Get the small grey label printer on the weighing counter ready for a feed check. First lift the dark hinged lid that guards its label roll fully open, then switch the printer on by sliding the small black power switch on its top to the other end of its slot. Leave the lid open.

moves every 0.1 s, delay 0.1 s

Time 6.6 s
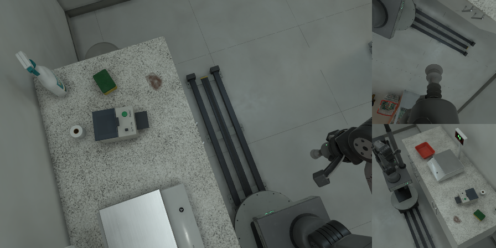C576 R579663271489599497413492549040e622659207

hold
B503500500
B509500500
B518500500
B528500500
B537500500
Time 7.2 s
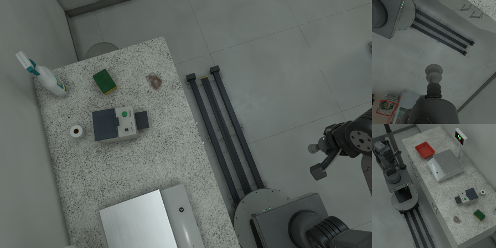C576 R578663275489599497413492548040e621659211

B544500500
B550500500
B556500500
B561500500
B565500500
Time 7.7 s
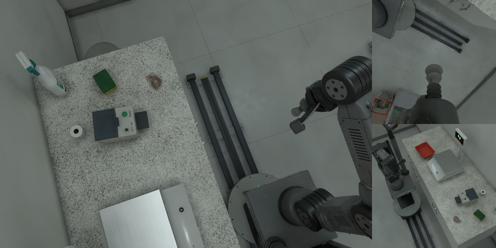C576 R569663301489599497413492548040e613659235

B567500500
B568500500
B567499500
B566499501
B563501501
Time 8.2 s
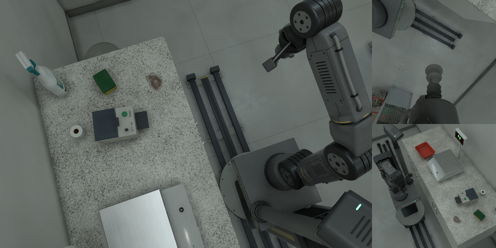C576 R557663337489599497413492548040e601659270

B559500500
B554499500
B548500500
B542500500
B534500500
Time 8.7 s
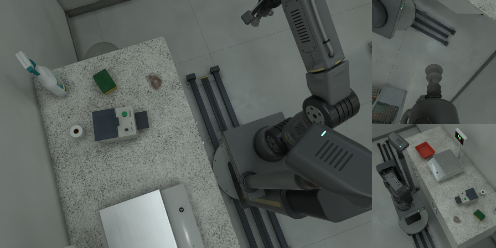C576 R547663365489599497413492548040e591659300

B525500500
B516500500
B507500500
hold
hold
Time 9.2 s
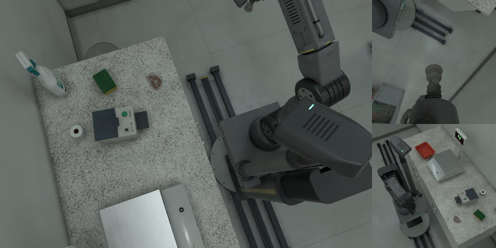C576 R544663375489599497413492548040e587659312

R495504496500500501500
R487509492500499503500
R476516484500499506500
R467524478499499508500
R463527475499498509500
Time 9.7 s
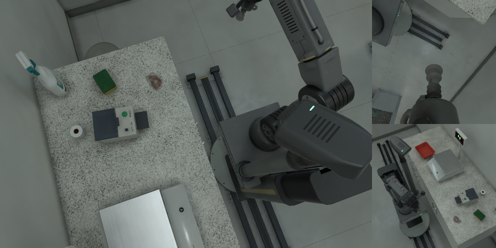C576 R536669369483598496413487547040e588659308

R462526474500498509500
R462526474500499510500
R462527475499499510500
R462527476499498509500
R462527476500498509500
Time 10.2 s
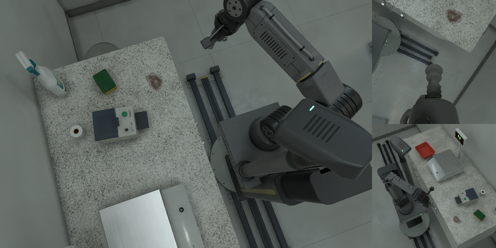C576 R515684355467594494415473545040e592659300

R462527475500499510500
R462527475499499510500
R462527476499498510500
R461527476500498510500
R461527476500498510500
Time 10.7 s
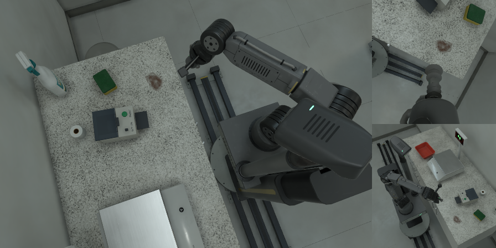C576 R494699341451587492419459543040e593659299

R461527477499498510500
R461527477499499509500
R461528477500499509500
R460528478500498510500
R460527479500498510500
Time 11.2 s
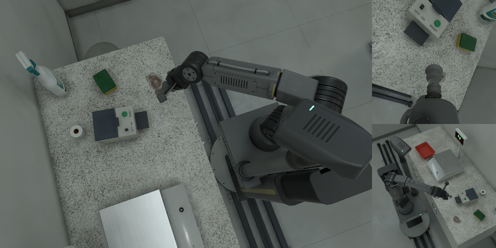C576 R473714328438577489426446541040e586659305

R460528479499499510500
R460528479499499510500
R459528480500498510500
R460528482500498510500
R464525485499499508500
